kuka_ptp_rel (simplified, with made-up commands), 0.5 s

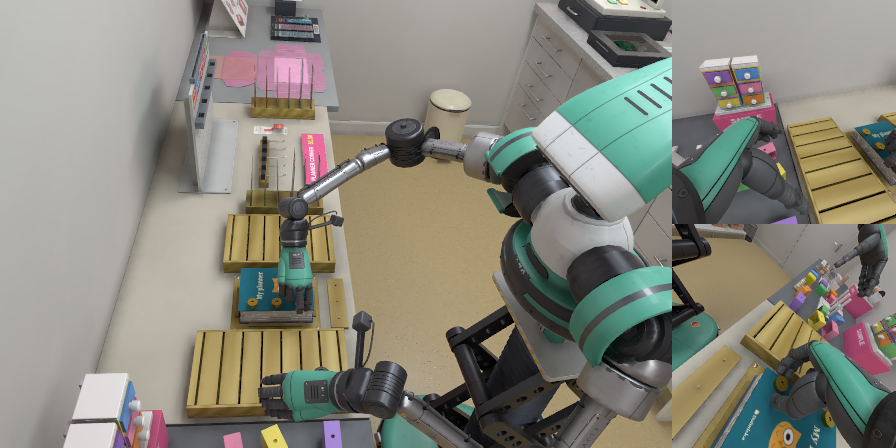R joints 75 51 -87 80 116 -61 -73, 502 -188 36, -1 0 -100, 1 100 0, 29, tips 15 25 125, 24 68 126, 7 69 125, -10 40 66, -21 40 59. L joints 31 24 -14 108 44 -78 37, 547 114 171, 1 -56 -83, -100 0 -1, 96, tips 15 12 123, 21 -106 124, 4 -106 125, -13 -107 122, -28 -104 102. Torso joints 298. Base. Camera 640 632 1001, -18 -73 -65, -98 16 9

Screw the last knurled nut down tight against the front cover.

R: PTP_REL {A1 -0.11, A2 -0.22, A3 0.03, A4 -0.51, A5 0.08, A6 -0.07, A7 -0.33}
R: GRIP(29.0)
